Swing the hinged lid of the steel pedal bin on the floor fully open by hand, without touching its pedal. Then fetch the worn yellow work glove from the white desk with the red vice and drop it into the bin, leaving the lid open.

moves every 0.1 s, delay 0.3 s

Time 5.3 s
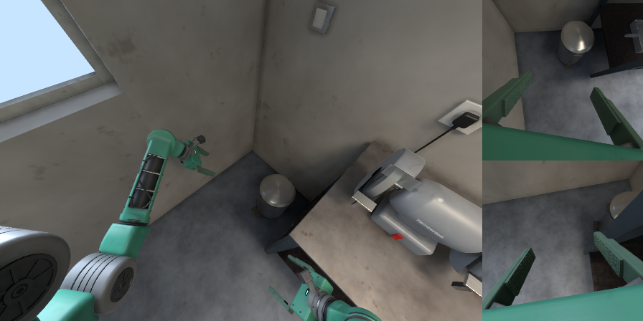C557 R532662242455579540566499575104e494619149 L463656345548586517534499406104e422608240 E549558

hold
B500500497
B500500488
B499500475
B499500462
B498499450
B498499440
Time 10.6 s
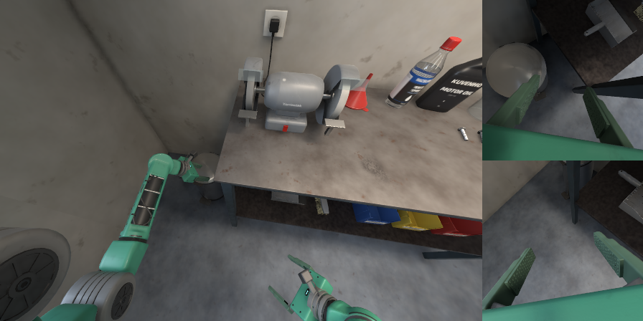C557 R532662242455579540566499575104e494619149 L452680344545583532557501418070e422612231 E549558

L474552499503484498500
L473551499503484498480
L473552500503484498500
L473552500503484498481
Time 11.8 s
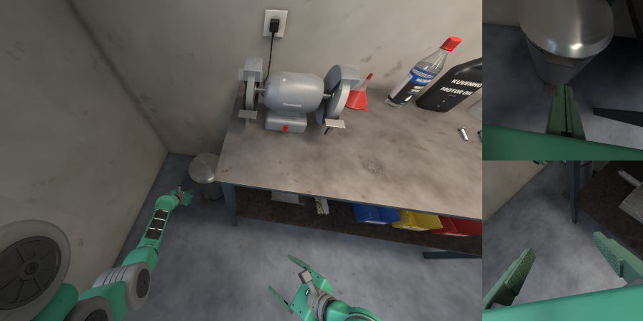C557 R532662242455579540566499575104e494619149 L423736344524575561593500463000e424626235 E549558

hold
L503508508
L505516517
L507521523
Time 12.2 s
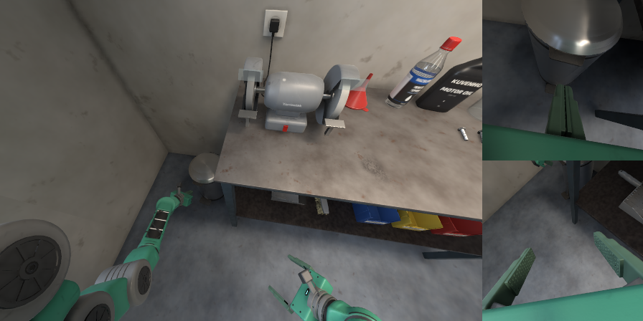C557 R532662242455579540566499575104e494619149 L422738344523575562594500465000e424627236 E549558

L508521525
L508522523
L507521521
L506515519
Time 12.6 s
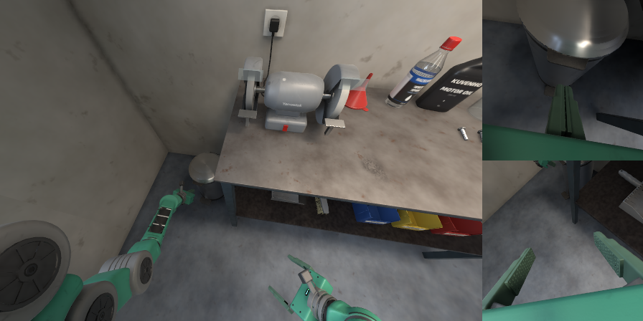C557 R532662242455579540566499575104e494619149 L424743349523575562594500465000e423629244 E549558

L505505516
L503490511
L502478504500500500500
L502464504501500499500
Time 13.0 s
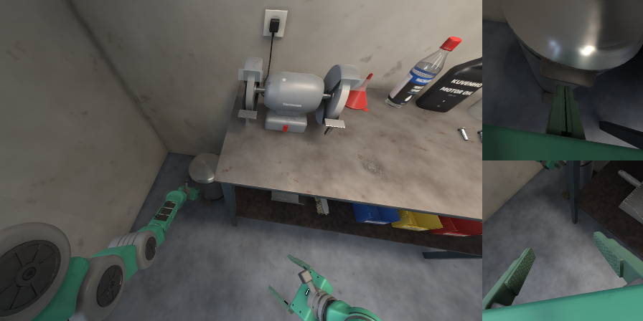C557 R532662242455579540566499575104e494619149 L427751357523575562594500465000e421631257 E549558

L503455506502500499500
L504449510503500499500
L505446514
L506446519503500499500
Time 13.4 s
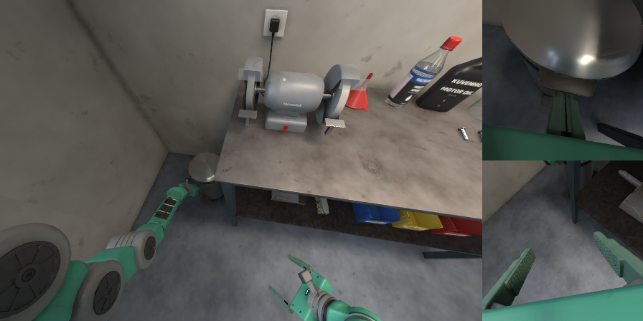C557 R532662241455579540566499575104e494619149 L428744360523575562594500465000e421629255 E549558

L507446523
L509449527503500499500
L510451531
L512455533502500499500
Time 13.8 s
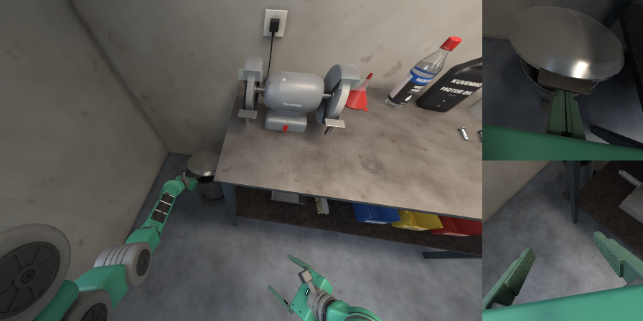C557 R532662241455579540566500575104e494619149 L429724364523573564594500465000e422623247 E549558

L513458537503500499500
L514462540
L515466541502500499500
L516468544502500499500
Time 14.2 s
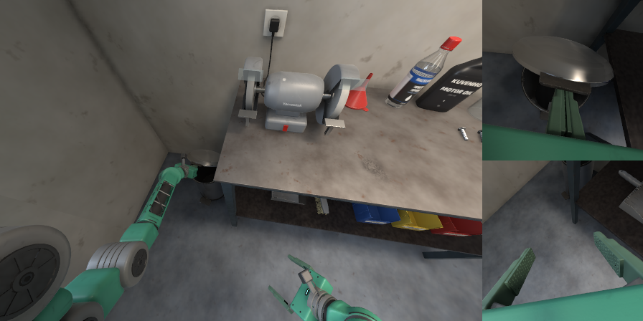C557 R532662241455579540566499575104e494619149 L433706375524571566594500466000e422618249 E549558

L517472546503500499500
L517477548503500499500
L517482547
L516486543502500499500
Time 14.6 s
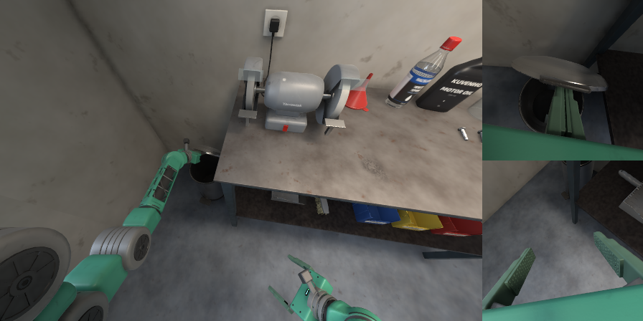C557 R532662241455579540566499575104e494619149 L439692390525569568594500466000e423615259 E549558

L514490538
L511495531502500500500
L510497526
L508499521501500500500
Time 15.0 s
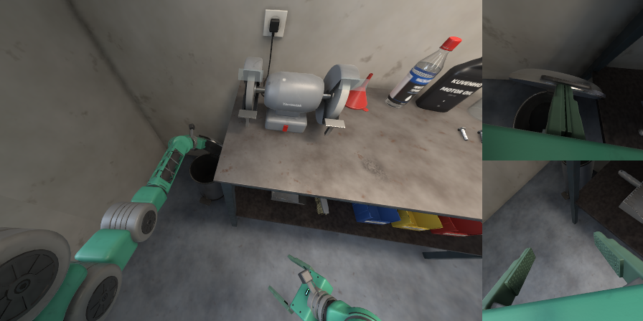C557 R532662242455579541566499575104e494619149 L445685408526566570594500465000e424612275 E549558

L507500519
L506500517501500499500
L505500515
L503500509
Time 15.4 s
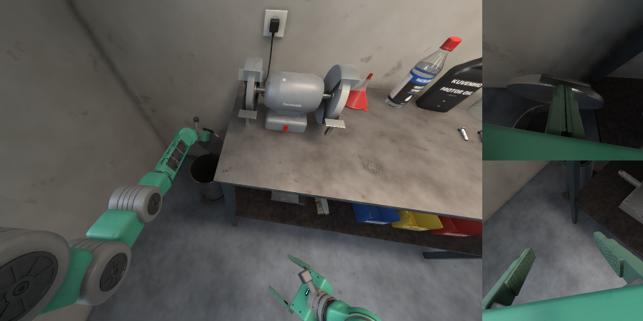C557 R532662242455579541566499575104e494619149 L450683419526565571594500465000e426609286 E549558

hold
hold
hold
hold
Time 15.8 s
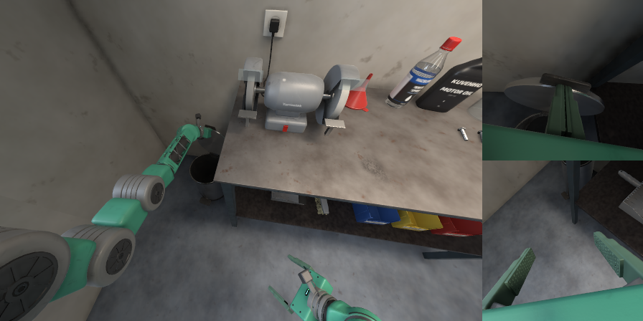C557 R532662242455579541566499575104e494619149 L451683425527564572594500465000e427607292 E549558

L500500501
R501498499500501500500 L499499499
R507492493501506501500 L495496486500500500507
R514484487501511501497 L490491471500500500511e494514462
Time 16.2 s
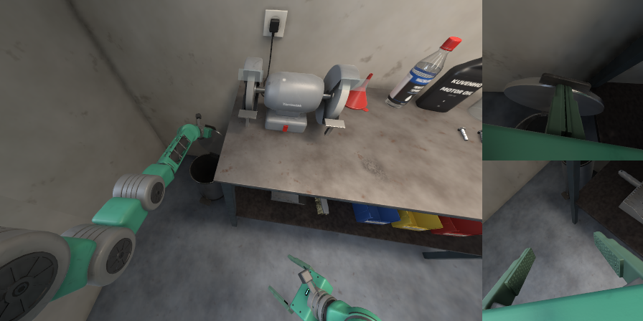C557 R532662242455579540566499575104e494619149 L452683425527564572594500465000e427607292 E549558

R518479480502515501500 L487489454500502500500
R519478477502516501500 L488486447499504501520
R520478478502517502495 L494482447499507501500
R521476480502517502496e483497496 L500478448499510501514
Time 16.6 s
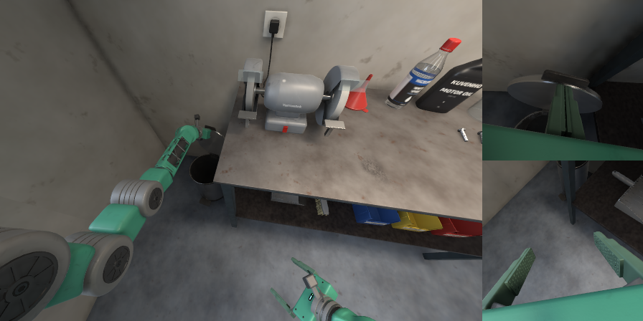C557 R535659239457579544571499570104e492618147 L450681421527564572594500465001e426609285 E549558

R522475480502517501500e484502499 L505477446499512501500
R521477478502516501500e485503500 L508478444499514502513
R519479480502515501500e488502502 L509478444499515502500
R517482483501513501500e491503503 L508478445499515502513
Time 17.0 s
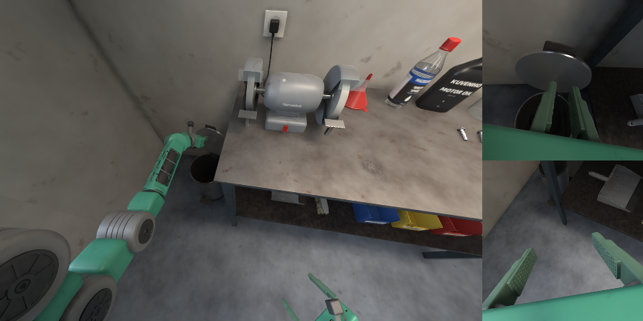C557 R543649230468576556586499550097e484616145 L447674398533565568590501456029e423613259 E549558

R511489490501509501500 L508477445499515501500
L508478444498515501513e500495458
L509478443498515502500e501499460
Re501498500 L508478443498515502513e502504460
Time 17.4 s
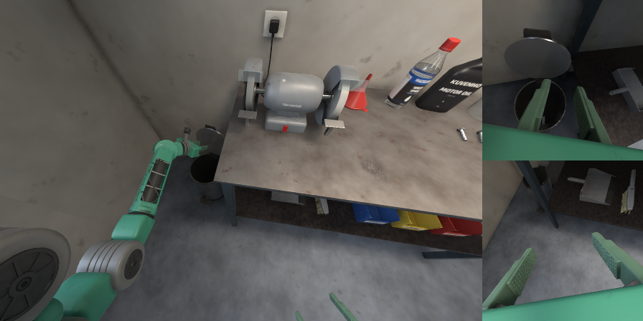C557 R550642223478575563594499534097e480617146 L450667379541567562582502442043e423611246 E549558

L508477443498515502500
R500499500 L508478443498515501513
L508479443498515501500
L508479442498515501513
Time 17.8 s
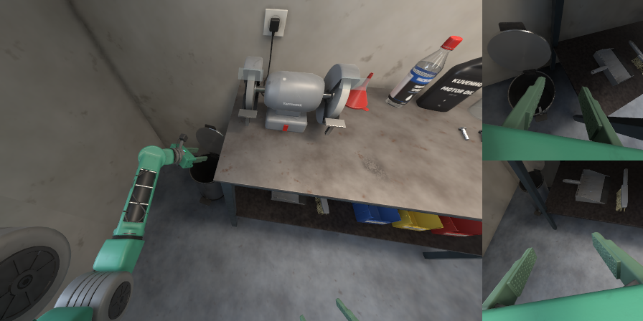C557 R551640222479574564595500531097e480616146 L453657357550569552570503428060e423609230 E549558

L507478443498515502500
L507478442498515502513
L507478442498515502500
L507479442498515501513
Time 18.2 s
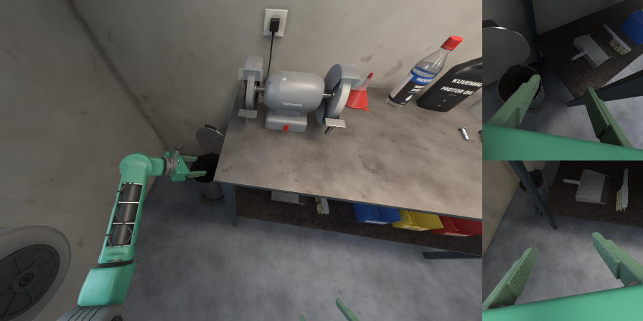C557 R551640222479574564595500531097e480616146 L455648335557571540555503416078e424609216 E549558

L507479443498515501500
L506479444498515501509
L505482452498513502500
L504486462498510501500
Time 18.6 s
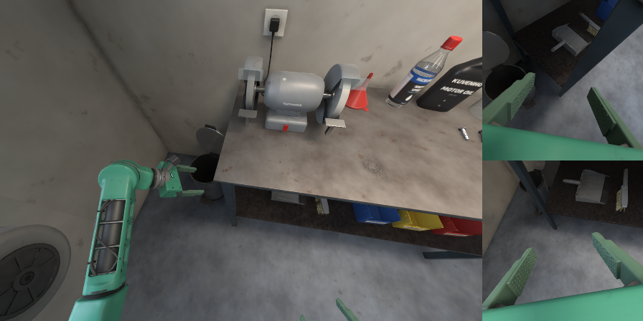C557 R551640222479574564595500531097e480616146 L458640313562574528538503408095e425610203 E549558

L503492477499507501500
hold
hold
hold
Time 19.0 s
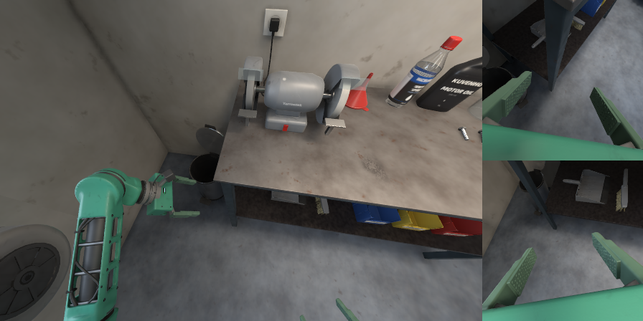C557 R551640222479574564595500531097e479616146 L460632295564575517523502403104e426608193 E549558

hold
E494501
E473506
E441513
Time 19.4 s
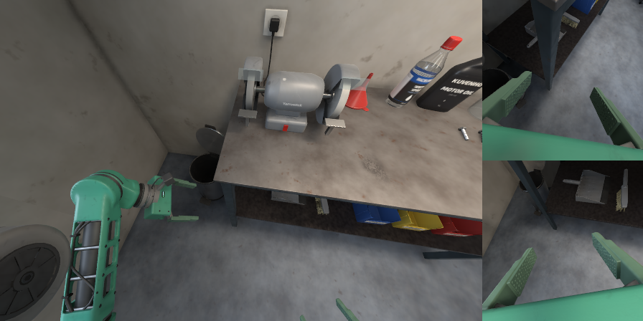C557 R551640222479574564595500531097e479616146 L460632293564576514520502402104e426608192 E549558

E406520
E380525
E368528
E373527
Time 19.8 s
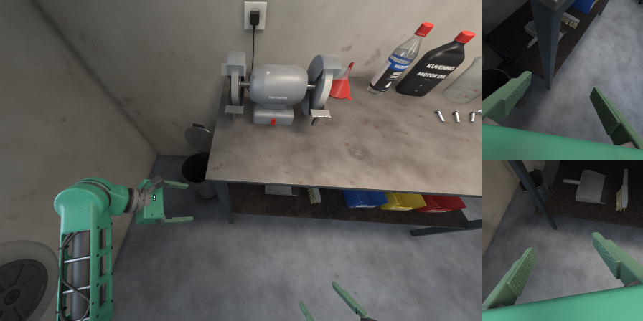C559 R552639230471574560590500544097e491615145 L452631287561576523533502406104e432607183 E542559

E394523
E427516
hold
hold
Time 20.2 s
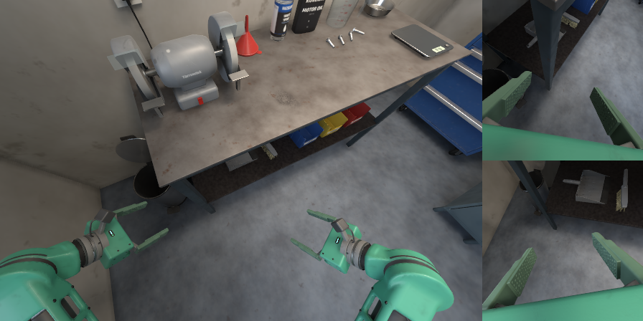C566 R546637260444574537555500583097e537613155 L430629258541576551577502436104e466606159 E511566

hold
hold
hold
hold
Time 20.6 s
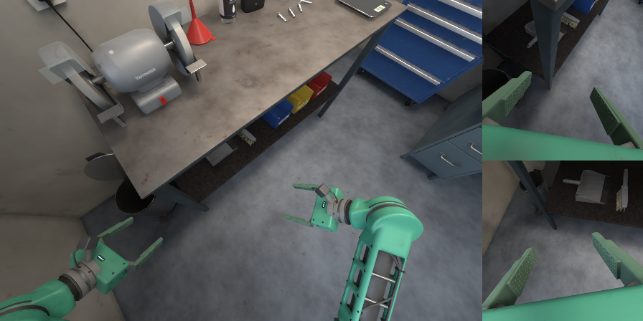C568 R540637269438574526539500592097e551613165 L427629246531576558587502451104e481605155 E500568

hold
R500499500 L500499500
R500496500e500497501 L500496500e500497501
R500492500e500493501 L500492500e500493501
R500488500e500488501 L500488500e501488500
R500484500e500485500 L500484500e500485500
R500480500e500482501 L500480500e500483501
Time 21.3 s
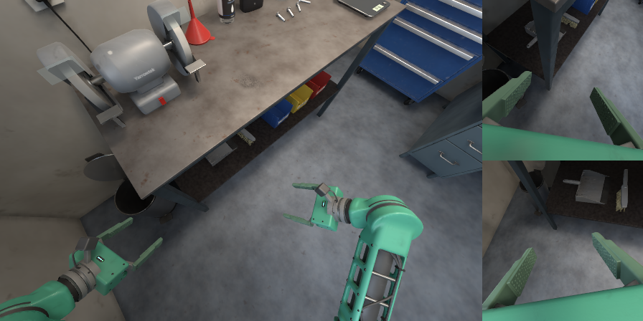C568 R540636269438574526538500592097e551613165 L427628245531576558587502452104e482605155 E500568

R500476500e501480501 L500476500e499481501
R500477500e501479501 L500476500e500480501
R500478500e500479501 L500477500e500479501
R500480500e500479500 L500479500e500479501
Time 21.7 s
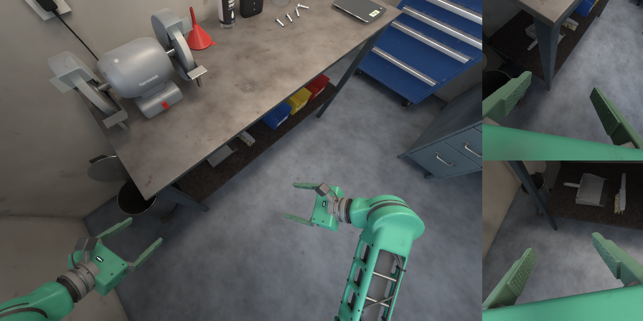C568 R540636269438574526538500592097e551614165 L427628245531576558587502452104e481606155 E500568

R500479500e500479500 L500480500e500479500
R500481500e500480500 L500481500e500479500
R500479500e500480500 L500479500e500480500
R500480500e500480500 L500480500e500480501
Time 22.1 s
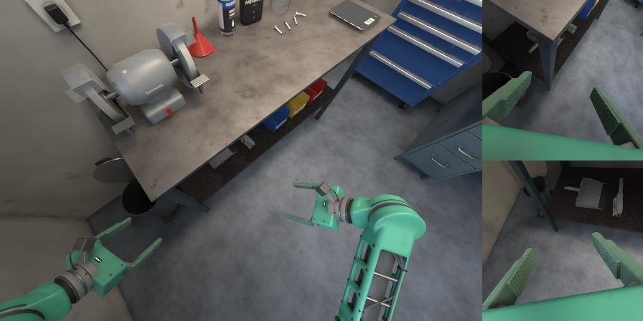C568 R540635269438574526538500592097e552614166 L427627245531576558587502452104e481606155 E500568

R500479500e500479500 L500479500e500480501
R500480500e500479500 L500480500e500479500
R500480500e500479500 L500479500e500479500
R500480500e500480500 L500480500e500479500
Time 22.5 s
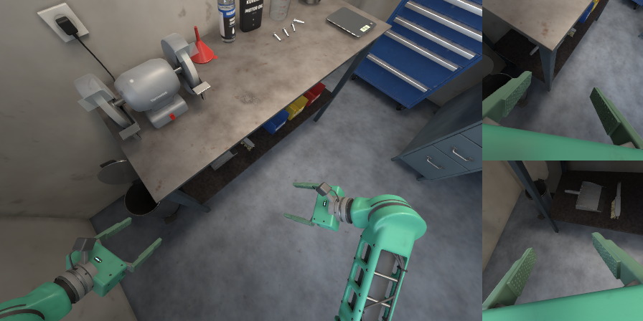C568 R540635269438574526538500592097e552614166 L427627245531576558587502452104e481606155 E500568

R500481500e500480500 L500481500e500480500
R500480500e500480500 L500480500e500480501
R500479500e500480500 L500479500e500480501
R500480500e500480500 L500480500e500480500
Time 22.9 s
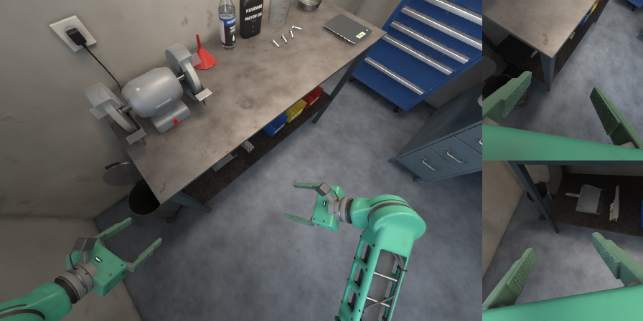C568 R540635269438574526538500592097e552614165 L427627245531576558587502452104e481606155 E500568

R500480500e500480500 L500480500e500480500
R500481500e500480500 L500481500e500480500
R500479500e500480500 L500480500e500480501
R500481500e500480500 L500481500e500480500
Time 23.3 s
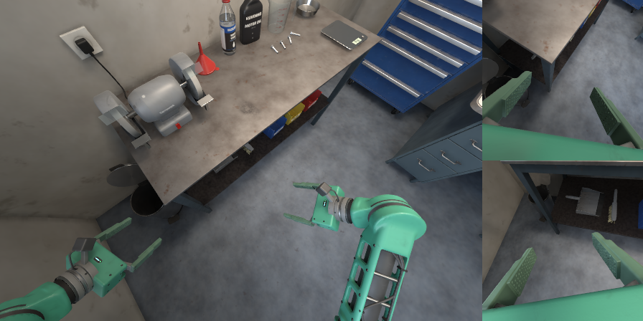C568 R540635269438574526538500592097e552614166 L427627245531576558587502452104e481606155 E500568

R500480500e500480500 L500480500e500480500
R500480500e500480500 L500479500e500480500
R500480500e500480500 L500480500e500480500
R500480500e500480500 L500481500e500480500
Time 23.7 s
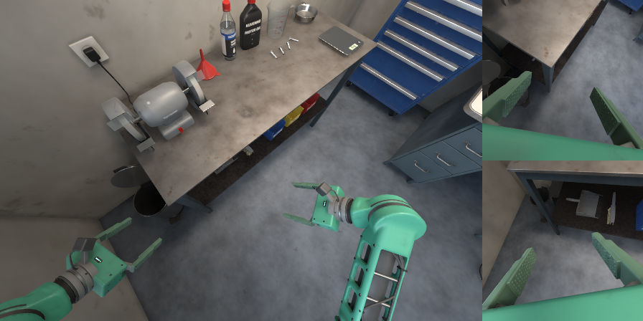C568 R540635269438574526538500592097e552613165 L427627245531576558587502452104e481606155 E500568

R500480500e500480500 L500480500e500480500
R500480500e500480500 L500480500e500480501
R500480500e500480500 L500480500e500480501
R500480500e500480500 L500480500e500480500
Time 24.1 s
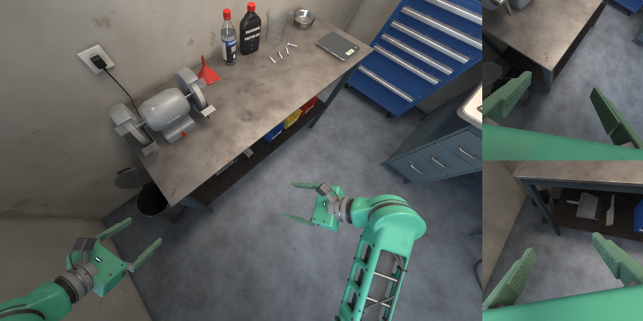C568 R540635269438574526538500592097e552613165 L427627245531576558587502452104e481606155 E500568

R500481500e500480500 L500480500e500480500
R500481500e500481500 L500481500e500480500
R500481500e500481500 L500481500e500480500
R500480500e500480500 L500481500e500480500
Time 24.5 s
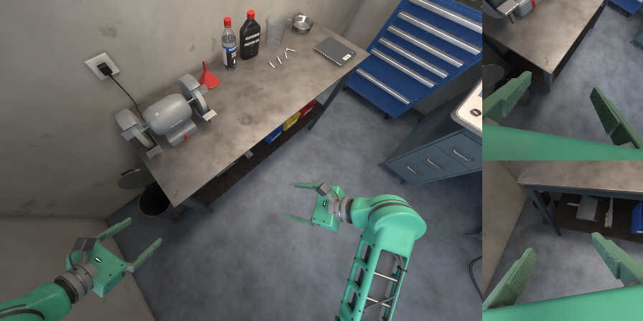C568 R540635269438574526538500592097e552613165 L427627245531576558587502452104e481606155 E500568

R500481500e500480500 L500480500e500480500
R500480500e500480500 L500480500e500480500
R500480500e500480500 L500480500e500480500
R500480500e500480500 L500481500e500480500
